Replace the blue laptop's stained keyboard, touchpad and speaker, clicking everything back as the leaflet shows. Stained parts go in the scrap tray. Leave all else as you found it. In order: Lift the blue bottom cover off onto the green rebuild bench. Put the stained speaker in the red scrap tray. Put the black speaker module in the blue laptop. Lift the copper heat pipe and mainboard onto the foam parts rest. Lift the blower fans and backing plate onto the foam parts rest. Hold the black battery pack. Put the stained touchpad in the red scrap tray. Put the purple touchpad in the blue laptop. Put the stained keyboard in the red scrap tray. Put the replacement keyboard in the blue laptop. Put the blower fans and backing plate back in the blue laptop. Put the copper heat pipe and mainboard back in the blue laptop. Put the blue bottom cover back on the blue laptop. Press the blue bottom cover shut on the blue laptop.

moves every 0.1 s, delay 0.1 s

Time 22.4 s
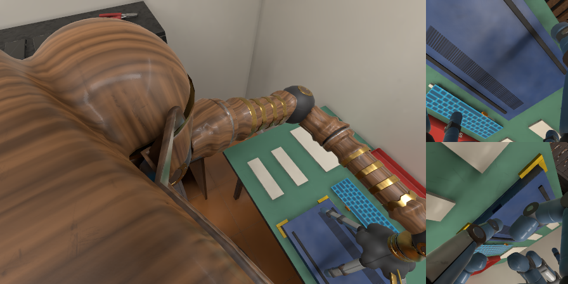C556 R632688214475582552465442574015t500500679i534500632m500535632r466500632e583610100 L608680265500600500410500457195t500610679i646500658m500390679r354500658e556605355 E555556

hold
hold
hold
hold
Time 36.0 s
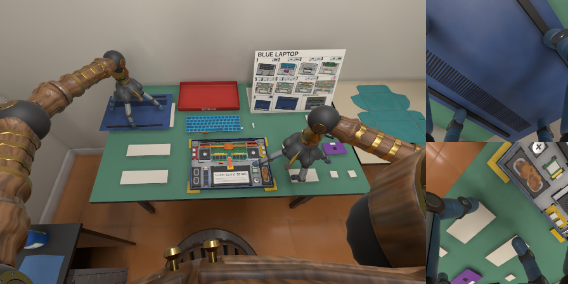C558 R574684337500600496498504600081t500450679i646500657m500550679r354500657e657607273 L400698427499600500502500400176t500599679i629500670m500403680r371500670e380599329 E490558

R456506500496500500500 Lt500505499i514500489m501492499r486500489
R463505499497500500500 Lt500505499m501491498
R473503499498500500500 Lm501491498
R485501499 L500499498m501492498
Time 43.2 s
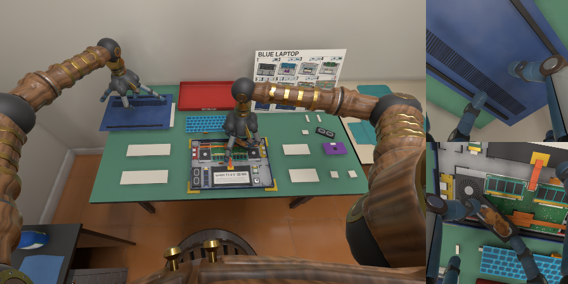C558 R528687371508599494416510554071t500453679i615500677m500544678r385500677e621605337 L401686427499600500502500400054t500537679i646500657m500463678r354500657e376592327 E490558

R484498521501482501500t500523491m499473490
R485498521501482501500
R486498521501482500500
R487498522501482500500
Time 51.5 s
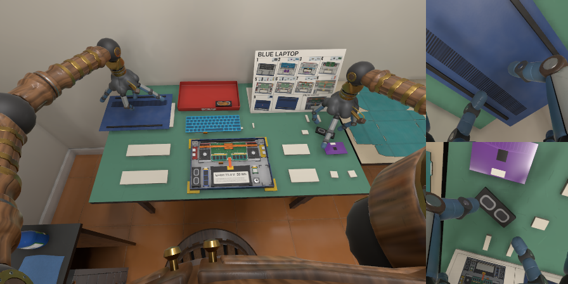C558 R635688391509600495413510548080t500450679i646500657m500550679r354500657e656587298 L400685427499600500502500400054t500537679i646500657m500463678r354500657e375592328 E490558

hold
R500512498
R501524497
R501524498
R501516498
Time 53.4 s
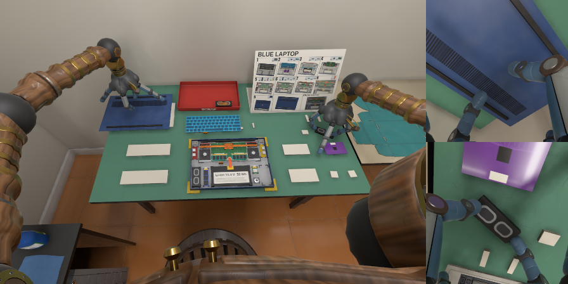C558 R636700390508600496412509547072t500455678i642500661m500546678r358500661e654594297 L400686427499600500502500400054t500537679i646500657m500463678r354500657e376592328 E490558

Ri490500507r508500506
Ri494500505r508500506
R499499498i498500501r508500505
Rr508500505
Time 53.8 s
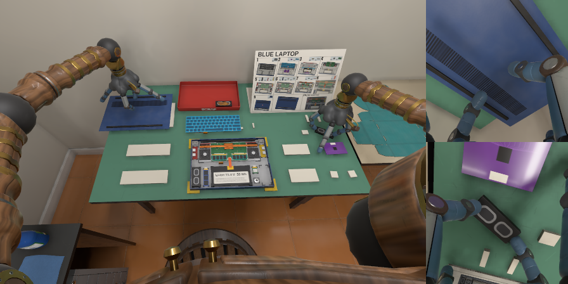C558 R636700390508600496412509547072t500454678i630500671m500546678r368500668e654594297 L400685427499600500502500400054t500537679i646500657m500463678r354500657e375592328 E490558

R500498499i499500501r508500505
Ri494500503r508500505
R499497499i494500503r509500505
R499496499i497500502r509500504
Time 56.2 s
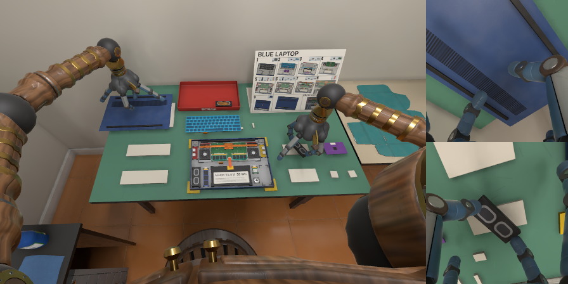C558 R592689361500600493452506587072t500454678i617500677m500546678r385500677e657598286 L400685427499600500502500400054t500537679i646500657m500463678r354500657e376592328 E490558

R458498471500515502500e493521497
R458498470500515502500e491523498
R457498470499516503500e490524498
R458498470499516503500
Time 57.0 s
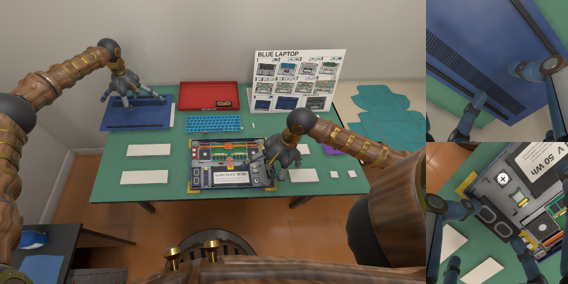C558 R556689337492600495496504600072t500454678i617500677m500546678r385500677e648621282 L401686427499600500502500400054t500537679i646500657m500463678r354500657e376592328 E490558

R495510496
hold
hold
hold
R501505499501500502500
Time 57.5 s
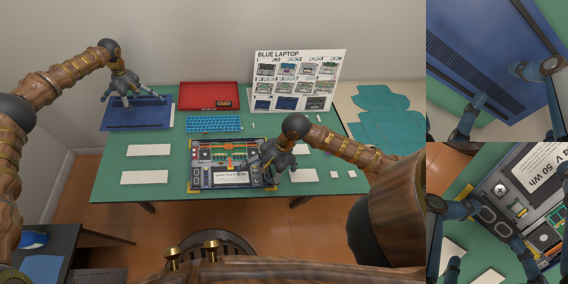C558 R554692336491599495497505600072t500454678i617500677m500546678r385500677e647622281 L401686427499600500502500400054t500537679i646500657m500463678r354500657e376592328 E490558

R501510499501500503500
R501509498
R500505498
R500502500
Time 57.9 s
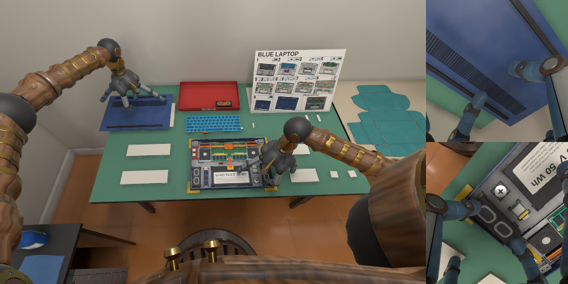C558 R555695336489599496497504600072t500454678i617500677m500546678r385500677e647623278 L401686427499600500502500400054t500537679i646500657m500463678r354500657e376592328 E490558

R499501500
R500500498
R500500496
R500499495
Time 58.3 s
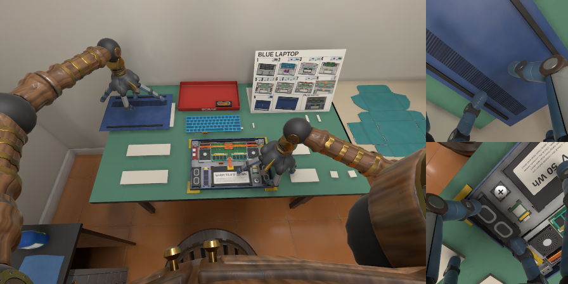C558 R555696336489599496497504600072t500454678i617500677m500546678r385500677e647623277 L401686427499600500502500400054t500537679i646500657m500463678r354500657e376592328 E490558

hold
R499500498499500500500
R499501499497500500500
R499501499497500500500
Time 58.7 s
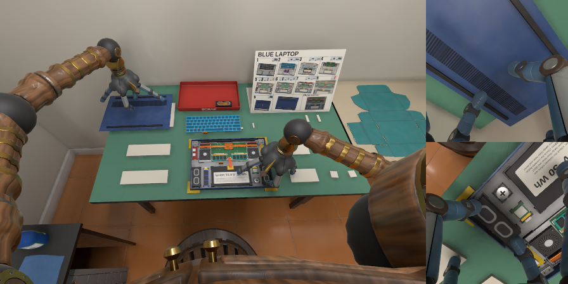C558 R555696336489599495497505600072t500455678i617500677m500546678r385500677e647623278 L401686427499600500502500400054t500537679i646500657m500463678r354500657e376592328 E490558

R500501499498500500500
R501500499
R502500499
R503500499
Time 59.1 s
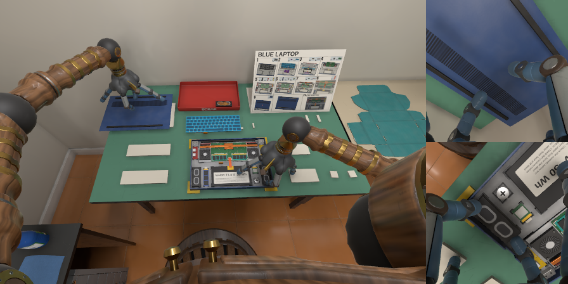C558 R555697336489599492497507600072t500455678i617500677m500546678r385500677e647623279 L401686427499600500502500400054t500537679i646500657m500463678r354500657e376592328 E490558

R503500499499500500500
R501501499500500497500
R499501499500500493500
R498501499500500493500
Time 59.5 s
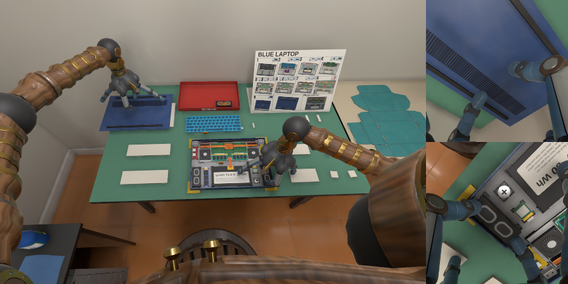C558 R556697336492599492497508600072t500455678i617500677m501546678r385500677e646623283 L401686427499600500502500400054t500537679i646500657m500463678r354500657e376592328 E490558

R499501499500500495500
R499501499500500497500
R499501499
R499501499
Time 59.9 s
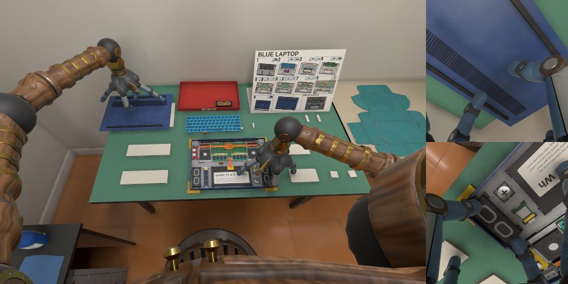C558 R555698336499600492498508600072t500455678i617500677m501546678r385500677e644624286 L401686427499600500502500400054t500537679i646500657m500463678r354500657e376592328 E490558

R499501500
hold
hold
hold
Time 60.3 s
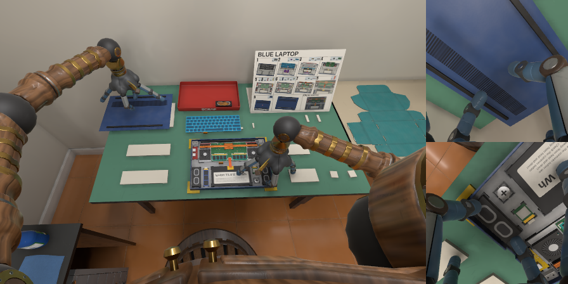C558 R555698336499600491498509600072t500454678i617500677m500546678r385500677e644624287 L401686427499600500502500400054t500537679i646500657m500463678r354500657e376592328 E490558

Rt500511496m499486496
Rt500501500m500499500
Rt500499500m500501500
Rt500498500m500501500
Rt500497500m500502500
Rt500496500m500503500
Rt500490500i511500494m500509500r487500493
Rt500489500i515500492m500511500r480500489
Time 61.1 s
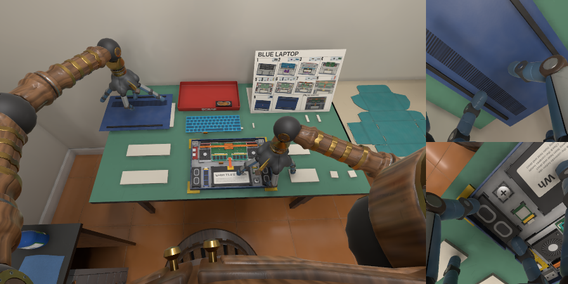C558 R555698336499600491498509600081t500450678i618500676m500550678r382500676e644624287 L401686427499600500502500400054t500537679i646500657m500463678r354500657e376592328 E490558

Rt500489501i526500483m500511501r480500488
Rt500489501i517500488m500509501r483500488
R499500498t500489502i512500490m500507502r488500491
R499499499m500506501r492500493
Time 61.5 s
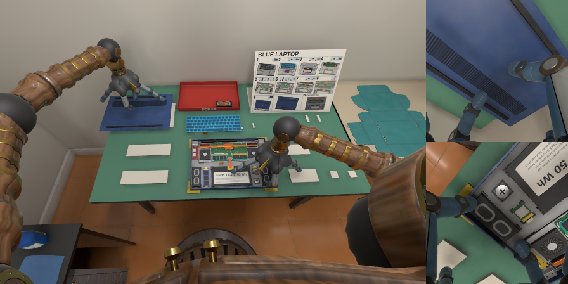C558 R555698336499600492498508600093t500446677i641500662m500558678r361500663e644624287 L401686427499600500502500400054t500537679i646500657m500463678r354500657e376592328 E490558

R499498500t500496501i504500496m500501500r496500496
R500498501t500505499i499500501m500490498r501500501
R500494501t500514497i495500504m500477495r505500505
R500486501t500522494i493500506m500468491r508500506
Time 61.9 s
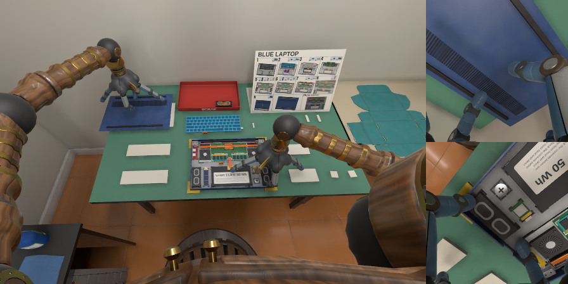C558 R555697337499600491498509600090t500446678i644500659m500555678r355500659e644624288 L401686427499600500502500400054t500537679i646500657m500463678r354500657e376592328 E490558

R499479500t500494502i503500498m500506502r498500498
R499475500
R499480499
hold
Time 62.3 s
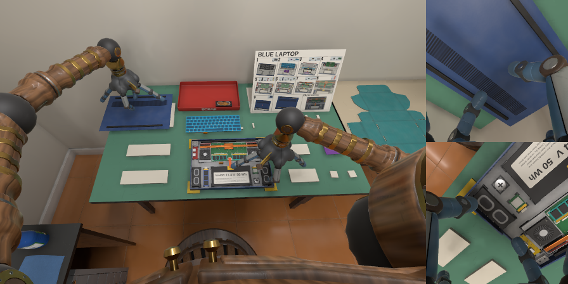C558 R555687338499600492498508600090t500445679i646500658m500554679r355500658e645621290 L401686427499600500502500400054t500537679i646500657m500463678r354500657e376592328 E490558

R499498499
hold
hold
R500499499
hold
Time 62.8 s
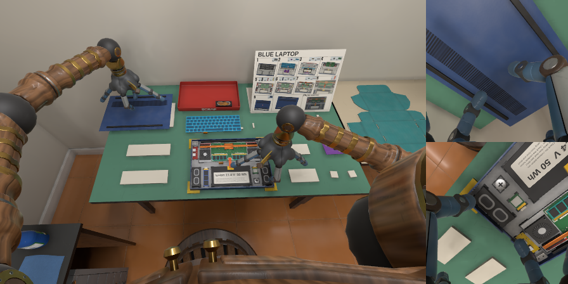C558 R555687338499600492498508600093t500444679i646500658m500557679r355500658e645621290 L401686427499600500502500400054t500537679i646500657m500463678r354500657e376592328 E490558

hold
R500500499
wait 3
R495498503501489500500t500506500m500495500
R490498507501478501500t500511500m500489500
R489498508501474501500t500512500m500488500
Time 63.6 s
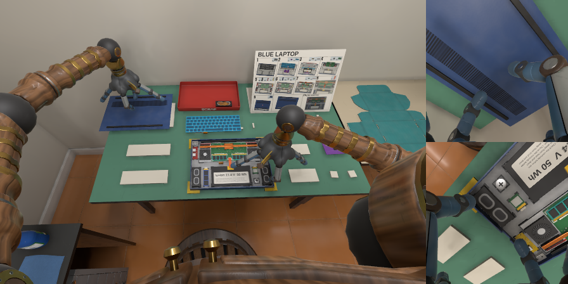C558 R554687338500600492492508599091t500445679i646500658m500556679r355500658e645620292 L401686427499600500502500400054t500537679i646500657m500463678r354500657e376592328 E490558

R489497508502475501500t500512500m500488500e496484527
R489497508502475501500t500512500m500488500
R489497507501474501500t500512500m500488500
R488498507501475501500t500512500m500488500
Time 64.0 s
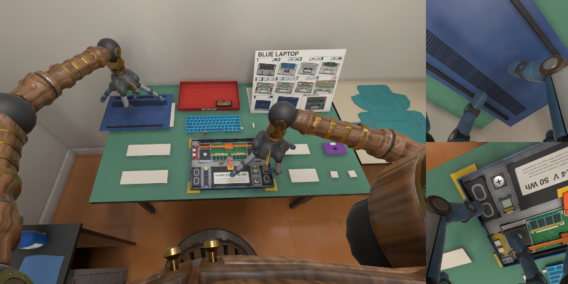C558 R549686343501600494450506586056t500463679i646500658m500539679r355500658e643612305 L401686427499600500502500400054t500537679i646500657m500463678r354500657e376592328 E490558

R488498508501475501500t500506500m500493500
R489498508502475501500t500504500m500494500
R489498507502475501500t500503498m500496498
R489498507501475501500t500509496i497500502m500488494r504500504
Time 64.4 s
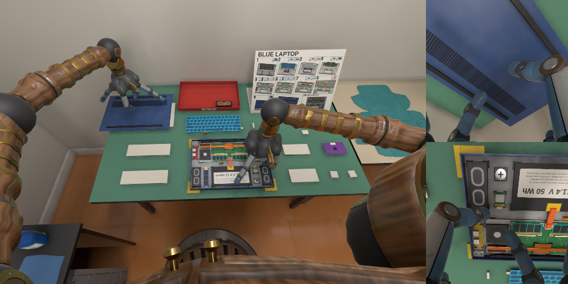C558 R545685346502600496423504564039t500472679i646500658m500530679r355500658e641607313 L401686427499600500502500400054t500537679i646500657m500463678r354500657e376592328 E490558

R489498508501475501500t500502499i500501500m500497499r499500500
R489498508501475502500t500505498i498500501m500492497r504500503
R489498508501475502500t500508496i493500506m500487494r505500504e491484519
R489498508502475501500t500510495m500485492r508500506
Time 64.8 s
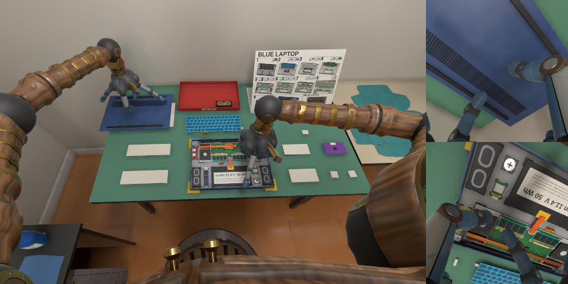C558 R540685351501600498403501526022t500479676i643500660m500521675r359500662e637599323 L401686427499600500502500400054t500537679i646500657m500463678r354500657e376592328 E490558

R489498508502475501500t500493504i504500497m500509505r495500496
R489498507501475501500r492500494
R489498508500475501500t500490505
R489499508500474500500r495500495
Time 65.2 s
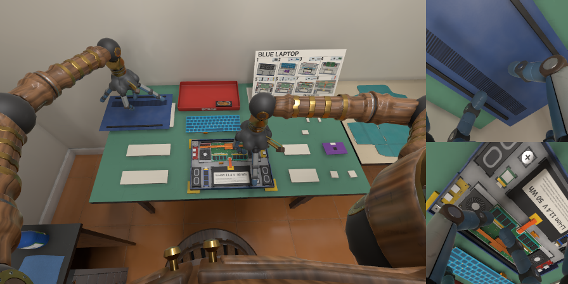C558 R536684354500600500400500492025t500477678i644500660m500522677r361500663e635595328 L401686427499600500502500400054t500537679i646500657m500463678r354500657e376592328 E490558

R488499508500474500500r496500496
R489499508501475500500
R489499508501475500500
R489499507500475500500
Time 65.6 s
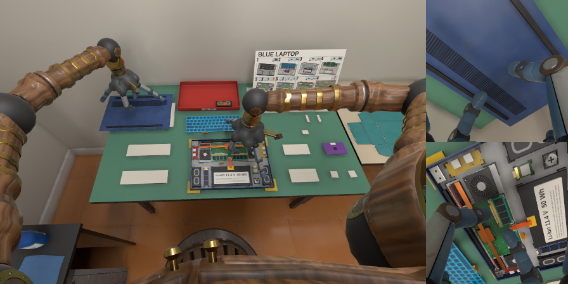C558 R530684359500600500414500449033t500473679i645500659m500526679r355500658e628588337 L401686427499600500502500400054t500537679i646500657m500463678r354500657e376592327 E490558

R489499507500475500500e487487515
R489499508500475501500e485486515
R489500508500475500500e485490514
R489500508500475500500e485492513
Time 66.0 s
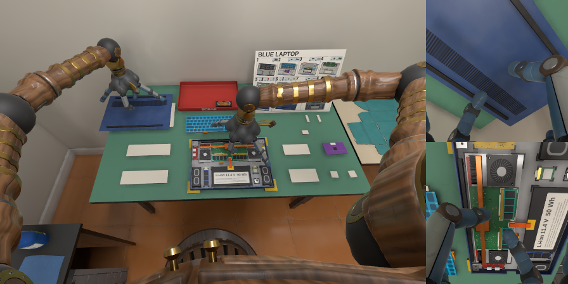C558 R526684362500600500436500423034t500473679i645500659m500527679r355500658e624583342 L401686427499600500502500400054t500537679i646500657m500463678r354500657e376592327 E490558

R489500508500475500500
R489499508501475500500
R490499508501475500500
R489500507500475501500
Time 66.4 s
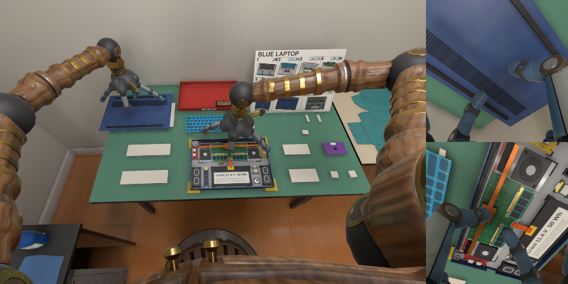C558 R521684367501600500474500403034t500473679i645500659m500527679r355500658e616578348 L401685427499600500502500400054t500537679i646500657m500463678r354500657e376592327 E490558

R490500507500477501500
R494499505500486500500
R498499501500495500500
hold
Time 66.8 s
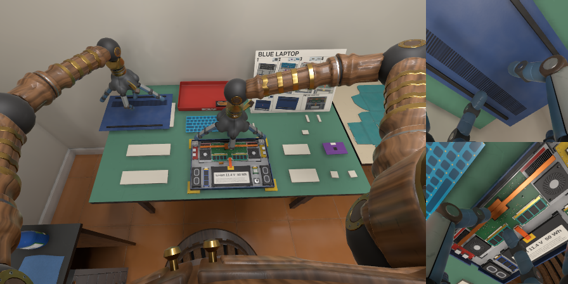C558 R517685369500600500502500400034t500473679i645500659m500527679r355500658e613577351 L401685427499600500502500400054t500537679i646500657m500463678r354500657e376592327 E490558

hold
R500512498e495506502
R500525498
R500525499
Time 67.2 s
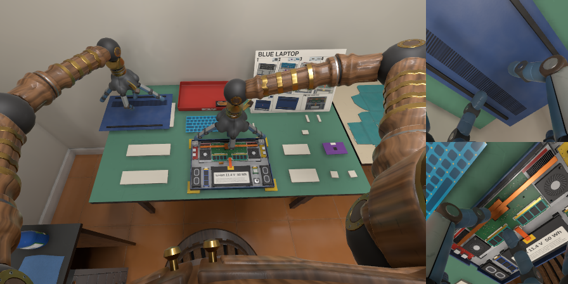C558 R517689369500600500502500400034t500473679i645500659m500527679r355500658e612579351 L401685427499600500502500400054t500537679i646500657m500463678r354500657e376592327 E490558

R500517499 L500499499
R501511499
R501508498501500500500
R500504498
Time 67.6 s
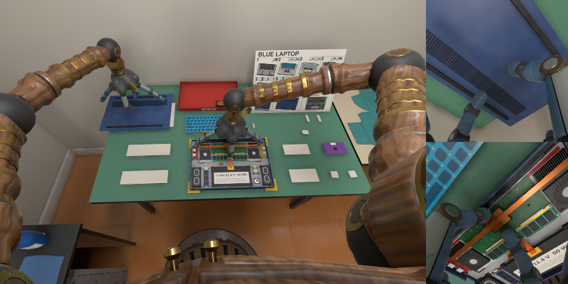C558 R518696369500600500502500400034t500473679i645500659m500527679r355500658e611584351 L401685427499600500502500400054t500537679i646500657m500463678r354500657e376592327 E490558

hold
hold
Rt500503500m500497500
Rt500505500m500495500
Rt500505500m500495500
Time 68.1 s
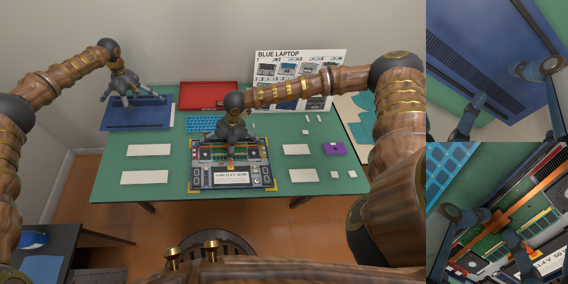C558 R518697369500600500502500400031t500475679i645500659m500525679r355500658e611584351 L401685427499600500502500400054t500537679i646500657m500463678r354500657e376592327 E490558

R500500499t500505500m500495500
Rt500505500m500495500
Rt500500499m500494500
Rt500502499m500498499
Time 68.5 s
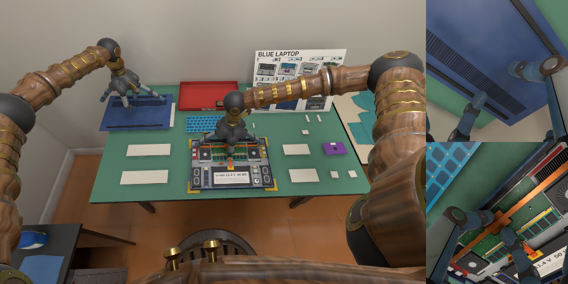C558 R517697369500600500502500400020t500480680i645500659m500520680r355500658e611584351 L401685427499600500502500400054t500537679i646500657m500463678r354500657e376592327 E490558

Rt500507496i499500500m500492495r502500502
Rt500507497i498500502r505500504
R500499499t500506498i497500502r506500505
Rt500504499i499500501m500494497r506500505
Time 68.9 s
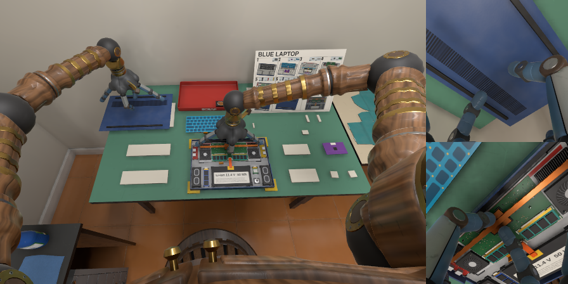C558 R517697369500600500502500400012t500484677i641500662m500516677r358500660e611584351 L401685427499600500502500400054t500537679i646500657m500463678r354500657e376592327 E490558

Rt500504498i499500501m500493496r506500504
R500499499t500505497i499500500m500492495r507500505
R500498499i499500501m500490495r506500505
Rt500506496i498500501m500489494r505500503
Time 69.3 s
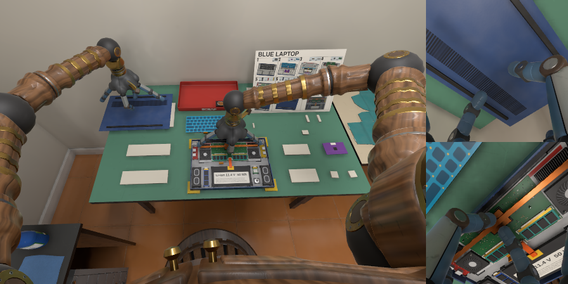C558 R517697369500600500502500400012t500484677i638500665m500516677r365500666e611584351 L401685427499600500502500400054t500537679i646500657m500463678r354500657e376592327 E490558

R500497499t500507496i495500503m500488494r505500503
R500496499t500508496i497500502m500487493r505500503
R500494499t500509495i501500499m500486492r504500503
R500492499m500485491r504500503
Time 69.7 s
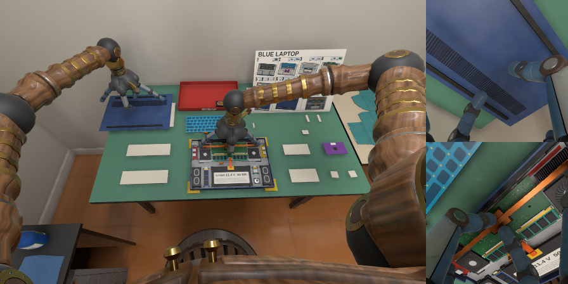C558 R517696369500600500502500400012t500485677i630500670m500516678r371500670e611583351 L401685427499600500502500400054t500537679i646500657m500463678r354500657e376592327 E490558

R500486499t500510494i503500498m500484490r504500502
R500481499t500511493m500483489r504500502
R500486499t500512493i502500498m500481488r504500502
R500494499i501500499r504500502
